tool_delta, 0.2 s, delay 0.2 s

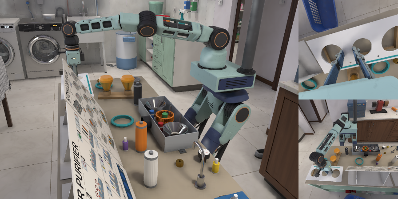R -361 467 1199, -1 100 0, -29 0 96, 33. Base. Camera 1361, 1 41 91, 100 -2 0

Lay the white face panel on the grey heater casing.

R459497416500500500487 B500500500
